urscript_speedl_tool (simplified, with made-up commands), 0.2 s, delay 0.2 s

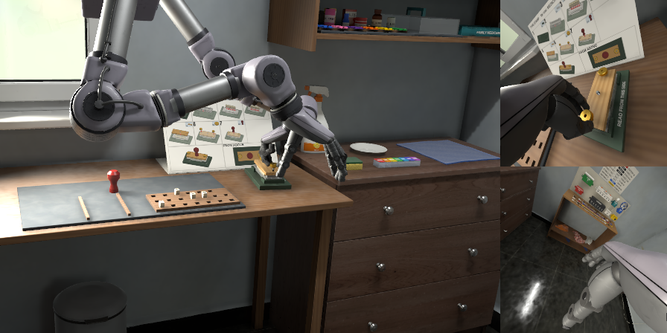R 140 341 1108, 0 100 0, 99 0 15, 96, tips 15 -12 123, 26 105 124, 5 106 125, -16 106 122, -40 102 103. L 110 528 1802, 0 100 0, 84 0 -55, 19, tips 15 -30 125, 22 -64 125, 5 -64 126, -12 -43 56, -28 -40 51. Base. Camera 1413, 2 29 96, 100 -6 0

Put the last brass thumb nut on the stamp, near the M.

right: speedl(in_tool([0.000, 0.000, 0.000, 0.00, 0.00, 0.00]), a=5)
right: rq_move(0)
right: set_thumb([0.000, 0.000, 0.000])
right: set_index([0.000, 0.000, 0.000])
right: set_middle([0.000, 0.000, 0.000])
right: set_ring([0.000, 0.000, 0.000])
right: set_little([0.000, 0.000, 0.000])
left: speedl(in_tool([0.005, 0.000, 0.013, 0.00, 0.00, 0.00]), a=5)
left: rq_move(244)
left: set_thumb([0.000, 0.000, 0.000])
left: set_index([0.000, 0.000, 0.000])
left: set_middle([0.000, 0.000, 0.000])
left: set_ring([0.000, 0.000, 0.000])
left: set_little([0.000, 0.000, 0.000])
set_base([0.000, 0.000, 0.00])
